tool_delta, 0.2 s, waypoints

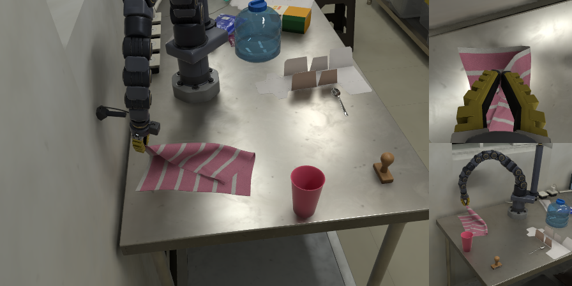R -235 673 746, -17 96 23, 25 -18 95, 0. Camera 791, -5 68 74, 100 7 0

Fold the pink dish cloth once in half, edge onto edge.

R496471524498509501500
